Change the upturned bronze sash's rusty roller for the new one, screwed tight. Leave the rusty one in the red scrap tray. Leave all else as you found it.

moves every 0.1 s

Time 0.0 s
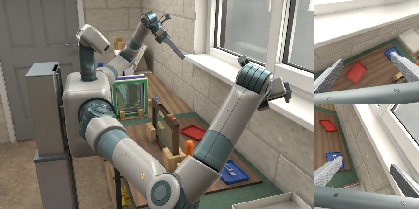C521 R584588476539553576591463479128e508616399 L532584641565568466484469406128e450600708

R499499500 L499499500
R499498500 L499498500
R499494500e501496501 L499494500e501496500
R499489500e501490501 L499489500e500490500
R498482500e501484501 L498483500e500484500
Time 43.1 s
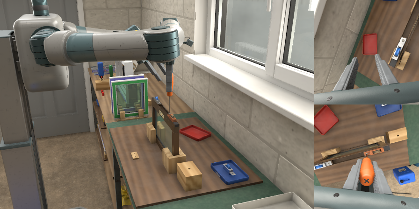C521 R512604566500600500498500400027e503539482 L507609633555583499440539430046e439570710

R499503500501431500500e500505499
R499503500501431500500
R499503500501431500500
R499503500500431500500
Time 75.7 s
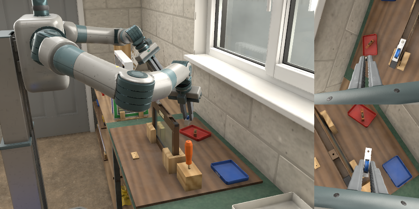C521 R532632554516590541594500465016e483566451 L508609631555584499438540432008e441567709

R477488506500476500500
R477488505500476500500
R477489505500477501500
R477488505500477501500
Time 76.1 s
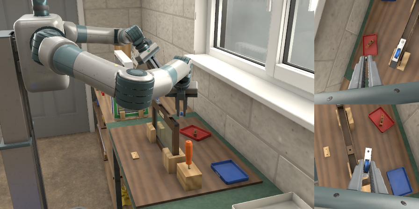C521 R524628555503590543600500494016e483564450 L508609631555584499438540432008e441567709

R477488505500477500500e506494506
R478488504500478500500
R480490504500480500500
R483495503500484500500
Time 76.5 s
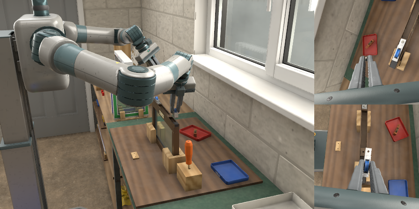C521 R517625557492590543598500520016e484562451 L508609631555584499438540432008e441567709

R488500502500488500500
R492507501500493500500
R496510501
R498508500
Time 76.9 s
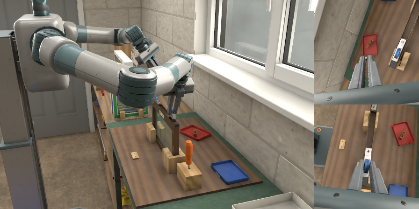C521 R515627557488590542596500528016e485564452 L508609631555584499438540432008e441567709

R499504500
hold
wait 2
R499502501
R499506502
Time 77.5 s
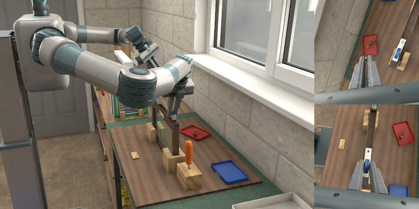C521 R515628557488590542596500528016e485564452 L508609631555584499438540432008e441567709

R499508502
R499508501
R499507500
R499506500
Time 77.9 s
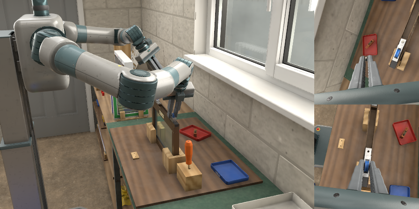C521 R515631557488590542596500528016e485566453 L508609631555584499438540432008e441567709

R499504501
hold
hold
hold
R498499500500500500530
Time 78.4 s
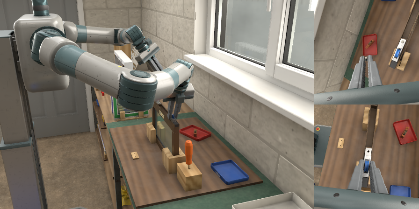C521 R515633557488590542596500528016e485566453 L508609631555584499438540432008e441567709

hold
hold
R499499501
R499493501
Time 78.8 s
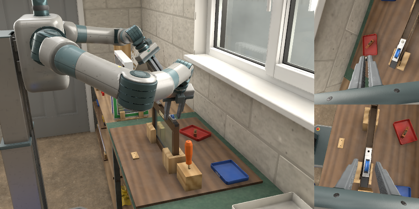C521 R515633557488590542596500528046e485566453 L508609631555584499438540432008e441567709

R499481501
R500473497499497499500
R502472491497492499500
R504480485495487498500 L499501495500501501500
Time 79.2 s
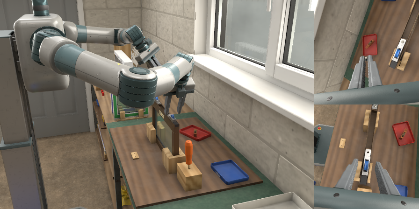C521 R515625556487591540595499531046e485563453 L508609631555584499438540432008e441567709

R506492480493483497500 L500503486501503503500
R507502477492480496500 L501506473501506507500
R508508474492478496500 L501509460502508510500
R508509474492478496500 L501511451502510512500
